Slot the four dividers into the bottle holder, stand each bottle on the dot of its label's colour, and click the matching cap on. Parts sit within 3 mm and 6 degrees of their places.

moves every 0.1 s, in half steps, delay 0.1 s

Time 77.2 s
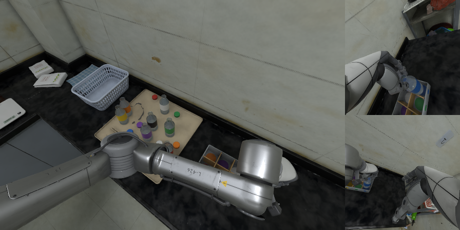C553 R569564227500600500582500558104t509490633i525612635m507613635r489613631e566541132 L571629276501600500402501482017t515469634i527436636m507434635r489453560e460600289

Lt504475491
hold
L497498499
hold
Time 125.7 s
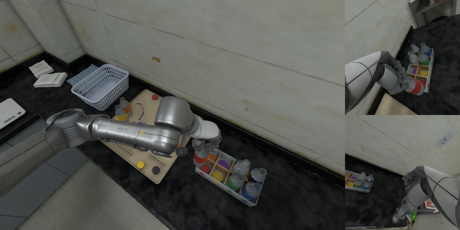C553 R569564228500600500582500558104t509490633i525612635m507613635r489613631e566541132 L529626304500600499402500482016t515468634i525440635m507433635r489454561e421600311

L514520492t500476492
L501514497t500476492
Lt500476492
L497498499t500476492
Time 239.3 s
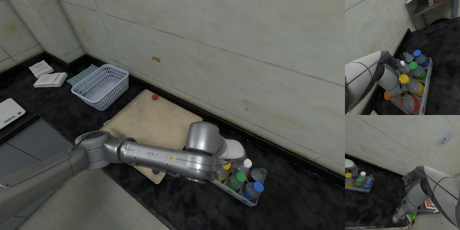C553 R569564228500600500582500558104t509490633i525612635m507613635r489613631e566541132 L545637294502600499402502482026t515472634i525431635m507429635r489453560e434611299

L499518498t500473491
L497512499499500498500t500473491
L497510499t500473491
L497510499t500473491
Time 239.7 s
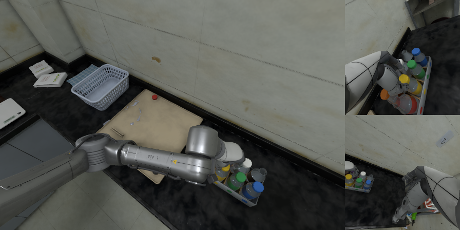C553 R569564228500600500582500558104t509490633i525612635m507613635r489613631e566541132 L545640293503600498402502482026t515472634i525431635m507429635r489453560e433613298

L497512499t500473491
L498516501t500473491
L498516501t500473491
L497516499t500473491
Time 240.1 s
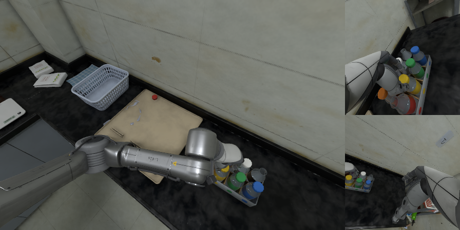C553 R569564227500600500582500558104t509490633i525612635m507613635r489613631e566541132 L546643293503600498402503482025t515472634i525432635m507429635r489453560e433614297

Lt500473491
Lt500473491
Lt500473491m500513495
Lt500473491
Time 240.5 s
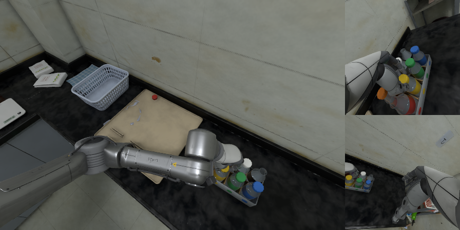C553 R569564227500600500582500558104t509490633i525612635m507613635r489613631e566541132 L546643293503600498402503482025t515472634i525432635m507429634r489453560e433614297

Lt500479494i499509498m500510497
L497506499t500493498i500503499m499504499
L497500499t500501500i500499500m499500500
hold
Lm500499500
L497498499t500499500i500499500
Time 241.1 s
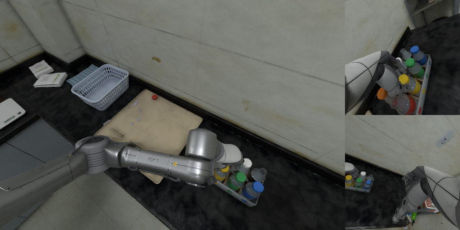C553 R569564228500600500582500558104t509490633i525612635m507613635r489613631e566541132 L546644293503600498402502482029t514475634i526430635m506428635r489453560e433614297

Lt500502500i500497500m501497500
Lt499506500i500491500m501493500r500501503
Lt499509500i500488500m500489500r500503506
Lt499506500m500492500r500503507
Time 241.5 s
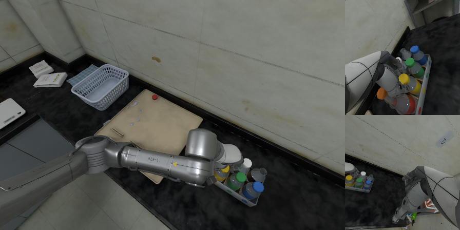C553 R569564228500600500582500558104t509490633i525612635m507613635r489613631e566541132 L546643293503600498402503482039t514478634i526424635m507422635r489454562e433614297

L498496501t500502500m500497500r500501507
L497484499
L496468500r500500503
L486450501500502500500
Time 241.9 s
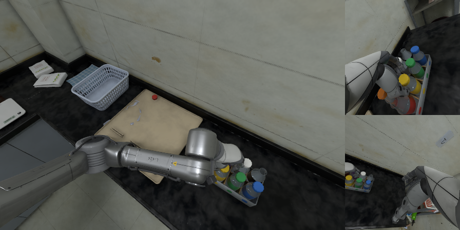C553 R569564228500600500582500558104t509490633i525612635m507613635r489613631e566541132 L546641293503600498402503482049t513482634i526417635m507417635r489456570e433613297

L469442504500504500500
L438458505501508502500
L409480510501512502500
L393502512499516503500
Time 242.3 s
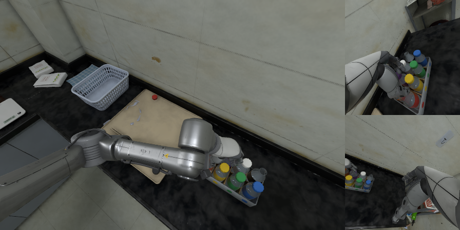C553 R569564227500600500582500558104t509490633i525612635m507613635r489613631e566541132 L536632295503600499401503486049t513482634i526417635m507417635r489457571e423610303

L391518513499518503500
L396530513499520503500
L397536513499522503500
L397538511499522503500
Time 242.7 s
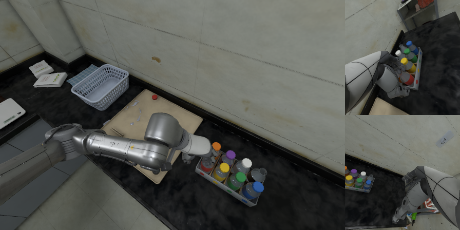C553 R569564228500600500582500558104t509490633i525612635m507613635r489613631e566541132 L514636297502600499400502500049t513482634i526417635m507417635r489457571e400610307

L397540511501522502500
L399542512501520502500
L399544512499520503500
L401546511499518503500
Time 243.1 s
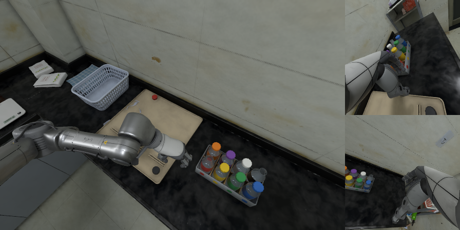C553 R569564228500600500582500558104t509490633i525612635m507613635r489613631e566541132 L492645300501600500401501515049t513482634i526417635m507417635r489457571e377605307

L407548509501514502500
L422546509501510502500
L438542507501508502500
L460536503
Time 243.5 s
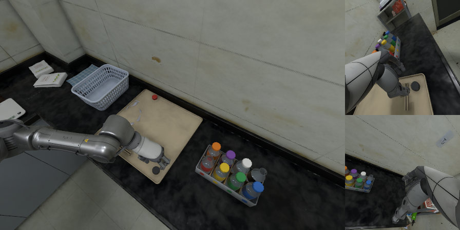C553 R568564228500600500582500558104t509490633i525612635m507613635r489613631e566541132 L474655302500600500403500525049t513482634i526417635m507417635r489457571e361600304

L479526502501502502500
L493514498
hold
hold
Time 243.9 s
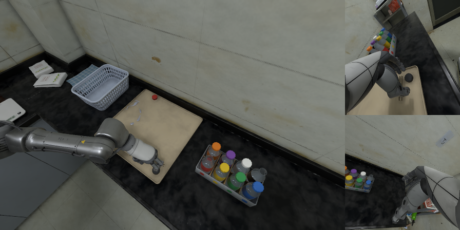C553 R569564228500600500582500558104t509490633i525612635m507613635r489613631e566541132 L470660303500600500404500527049t513482634i526417635m507417635r489457571e360600303

hold
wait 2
L501498497
hold
hold
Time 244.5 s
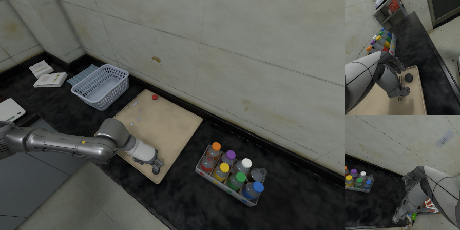C553 R569564228500600500582500558104t509490633i525612635m507613635r489613631e566541132 L470660303500600500404500526049t513482634i526417635m507417635r489457571e360600303

hold
L495512498
L491526499
L487536501e499520487
L488538503e499522486
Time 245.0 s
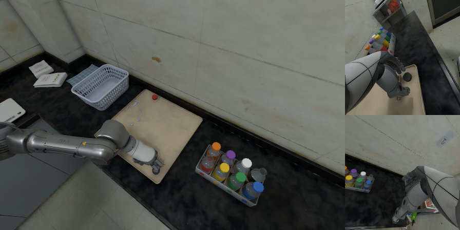C553 R569564228500600500582500558104t509490633i525612635m507613635r489613631e566541132 L469664303500600500404500527049t513482634i526417635m507417635r489457571e359602301

L493528498
L497516499
L499506498
L499502498
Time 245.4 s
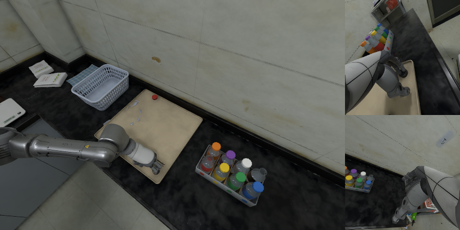C553 R569564228500600500582500558104t509490633i525612635m507613635r489613631e566541132 L468669303500600500404500527049t513482634i526417635m507417635r489457571e359604300

L499502498500500500500i500499501
L496502500m499499501
L486502501
L476502505m500499501
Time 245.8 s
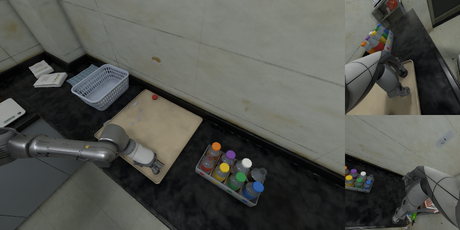C553 R569564228500600500582500558104t509490633i525612635m507613635r489613631e566541132 L467669303501600500404501527050t513482634i526416636m507416635r489457571e358604299

L471502507
L472502505
L481504501
L491502499
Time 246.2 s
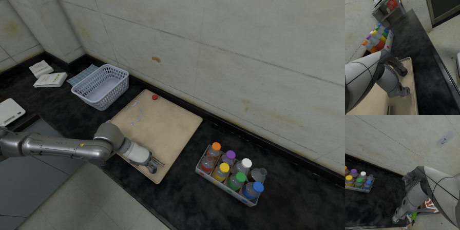C553 R568564228500600500582500558104t509490633i525612635m507613635r489613631e566541132 L463669305501600500404501527050t513482634i526416636m507415635r489457571e354601299

L497496499m500501500
L501490497i500501499m500501500
L515484494
L529482491
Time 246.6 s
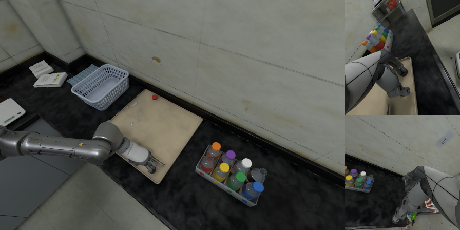C553 R569564228500600500582500558104t509490633i525612635m507613635r489613631e566541132 L464668304500600500404500527049t513482634i526417635m507416635r489457571e355600300

L535486486
L533490487
L520492492
hold
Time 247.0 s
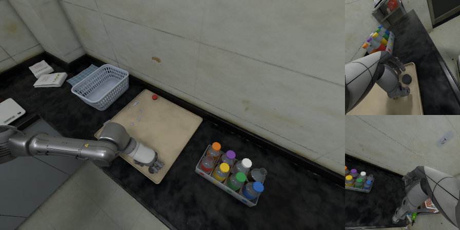C553 R569564228500600500582500558104t509490633i525612635m507613635r489613631e566541132 L470666303500600500404500527049t513482634i526417635m507416635r489457571e360604301

L499496498
hold
hold
hold
L499486498
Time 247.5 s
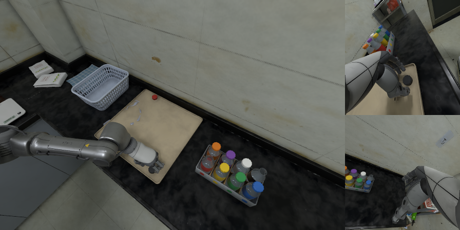C553 R569564228500600500582500558104t509490633i525612635m507613635r489613631e566541132 L470665302500600500404500527049t513482634i526417635m507416635r489457571e360603301

L501478497500496500500
L503490497500488500500
L504512494500480500500
L504530494500478500500
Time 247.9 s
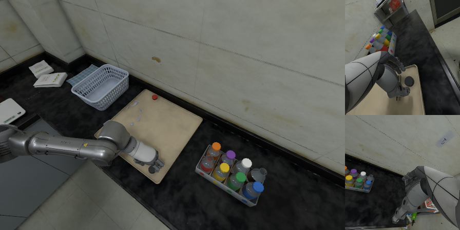C553 R569564228500600500582500558104t509490633i525612635m507613635r489613631e566541132 L471664302500600500402500518049t513482634i526417635m507416635r489457571e360606299

L505538496500480500500
L503534497502486499500
L500526496
L499514498
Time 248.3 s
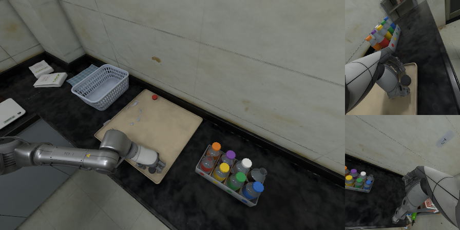C553 R569564228500600500582500558104t509490633i525612635m507613635r489613631e566541132 L472671302500600500400500508049t513482634i526417635m507416635r489457571e360613294

L499504498500500500500
L499498498
hold
Lt500499501i500501501m500502500
Lt501495501i500504501m500505500
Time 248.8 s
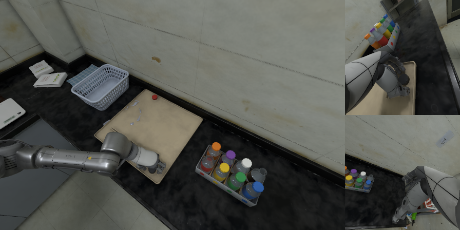C553 R569564228500600500582500558104t509490633i525612635m507613635r489613631e566541132 L472672302500600500400500508049t513482634i526417635m507417635r489457571e360613294

Lt501495500m500505500
Lt501494500i500506500m500505500
Lt501495500i500507500m500505500
Lt501495500i500506500m500505500
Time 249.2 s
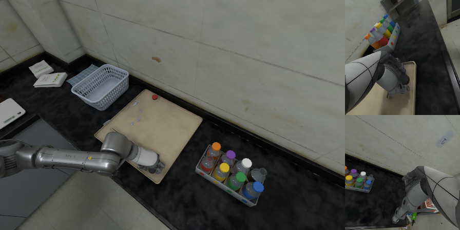C553 R569564228500600500582500558104t509490633i525612635m507613635r489613631e566541132 L472672302500600500400500508035t514475635i526424636m507423635r489457571e360613294

Lt501495500i500507500m500505500
Lt501495500i500507500m500505500
Lt500500499i500507500m500500499
Lt501492498i499504498m500503498
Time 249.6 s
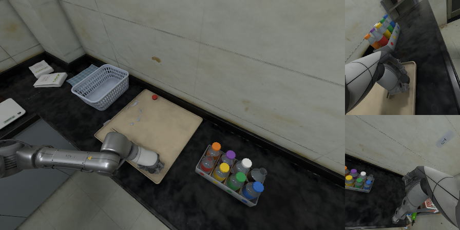C553 R569564228500600500582500558104t509490633i525612635m507613635r489613631e566541132 L472672302500600500400500508029t514474635i526431636m507427636r489457571e360613294

Lt502480495i499507497m500508497r500500498
Lt503470491i498511496m499513496r500500497
Lt503470490i498514496m499514495r500500497
L499496498t503471490m499515494r500500497
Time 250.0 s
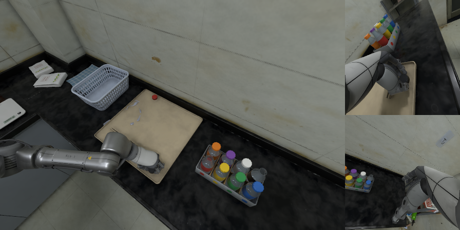C553 R569564228500600500582500558104t509490633i525612635m507613635r489613631e566541132 L472672302500600500400500508026t515471634i526430636m506427635r489457568e360613294

L499484498t503472490i498515495r500500497
L501466497t503472490r500499497
L509446496t503472490r500499497
L522430496500498500500t503472490r500499497
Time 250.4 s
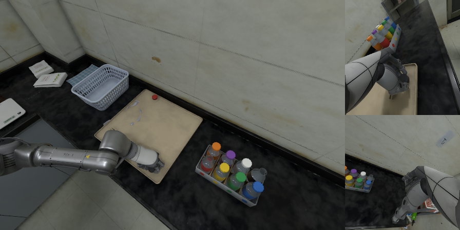C553 R568564228500600500582500558104t509490633i525612635m507613635r489613631e566541132 L473666302500600500400500508025t515470634i527431635m506427635r489456564e360611296

L543420494t502472490r500499497
L563416490500498500500t502472490
L577424489500496500500t502472490r500499498e586508528
L587436487500494500500t502472490r500499499
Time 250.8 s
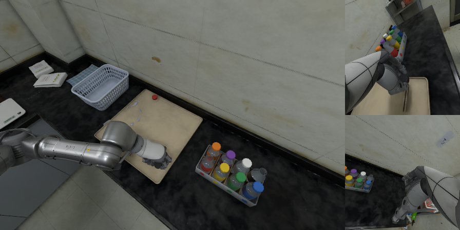C553 R569564228500600500582500558104t509490633i525612635m507613635r489613631e566541132 L485649300500600500400500506025t515470634i527431635m506427635r489454561e373609302

L596446486499494498500t502472490
L597452485499494498500t502472490
L599458484499492498500t502472490
L601464484499492498500t502472490
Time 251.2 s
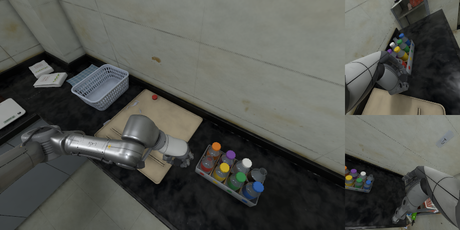C553 R569564228500600500582500558104t509490633i525612635m507613635r489613631e566541132 L506639298500600499400500501025t515470634i527431635m506427635r489454560e396612305

L604468485501490497500t502472490
L604470485501490497500t502472490
L604472485501492497500t502472491
L606474484501492497500t502472491m500516494
